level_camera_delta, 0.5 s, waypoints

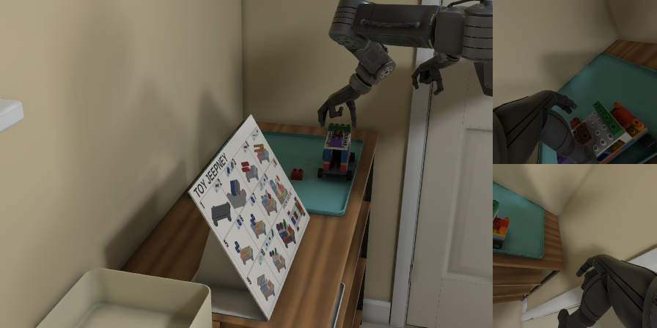R 525 593 1824, 0 100 0, -58 0 82, 40, tips 13 3 97, 13 75 98, 5 37 62, -8 34 55, -18 33 50. L 250 638 1688, 0 100 0, 98 0 -20, 74, tips 12 4 105, 20 -83 105, 5 -83 105, -8 -34 53, -18 -33 48. Base. Camera 1570, 0 41 91, 100 1 0

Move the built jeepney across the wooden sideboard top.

R500500499500500500501t502500500i501500500m500499499r500500501l500500500 L502509505501500501502t500501500i500500500m500499500r500500502l500500501 B500500500
